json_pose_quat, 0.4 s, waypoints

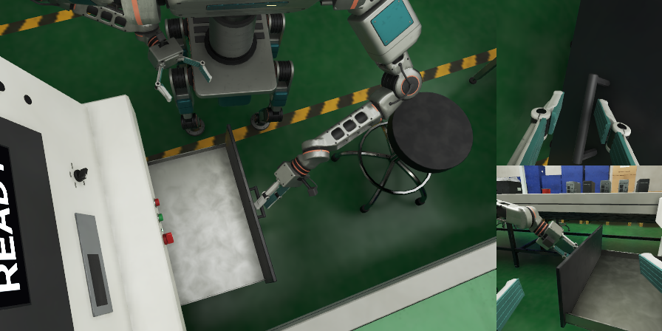R 282 -164 684, 87 48 -9, 49 -85 20, 144. L 644 47 518, 43 -60 -67, 11 -71 70, 44. Camera 917 -165 1906, -28 12 -95, 13 99 9
{"right": {"position": [0.282, -0.164, 0.684], "rotation": [0.101, -0.692, -0.254, -0.668], "gripper": 0.144}, "left": {"position": [0.644, 0.047, 0.518], "rotation": [0.360, 0.905, 0.133, 0.183], "gripper": 0.044}}

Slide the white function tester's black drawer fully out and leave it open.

{"left": {"position": [0.639, 0.052, 0.526], "rotation": [0.359, 0.905, 0.133, 0.184]}}
